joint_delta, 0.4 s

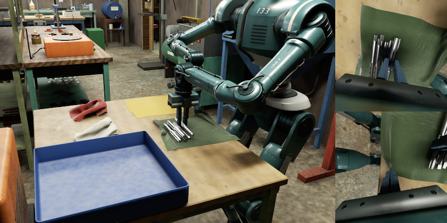R joints 49 51 -85 135 54 -79 -27, 259 -126 47, -1 17 -99, 94 34 5, 2. L joints 52 9 -78 93 52 -96 -15, 375 -33 32, 1 0 -100, -100 5 -1, 15. Torso joints 434. Base. Camera 873 958 518, -37 -85 -37, -92 40 2

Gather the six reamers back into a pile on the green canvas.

R500500500500500500500498 L506495503480503504487496 B500500500
